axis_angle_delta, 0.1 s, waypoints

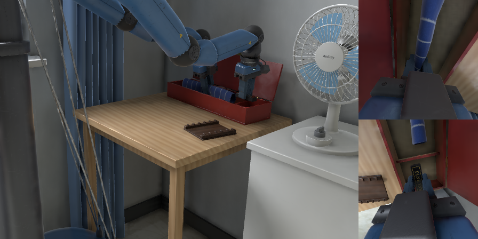R 678 -212 857, 13 13 -98, 99 -8 12, 24. L 721 16 821, 25 -2 -97, -97 7 -25, 21. Base. Camera -483 -1065 1226, 66 68 -32, 73 -68 3

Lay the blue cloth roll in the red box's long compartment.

right position: 0.1 0.1 -0.1; gripper: 1.8
left position: 0.0 0.0 -1.6; rotation: -0.19 -0.98 0.02 0.2; gripper: 0.9
base: 0.0 0.0 0.0
